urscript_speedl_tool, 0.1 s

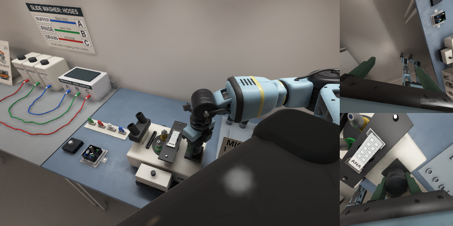R 99 507 343, 0 100 -2, 76 1 65, 47. L -444 247 12, 0 100 0, 85 -1 53, 110. Base. Head -32 44. Camera 652, 0 69 72, 100 0 0

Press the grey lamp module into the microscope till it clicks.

speedl(in_tool([-0.002, 0.001, 0.020, 0.00, 0.00, 0.00]), a=5) # right
rq_move(168) # right
speedl(in_tool([0.000, 0.000, 0.000, 0.00, 0.00, 0.00]), a=5) # left
rq_move(0) # left
set_base([0.000, 0.000, 0.00])
set_head([0.00, 0.00])
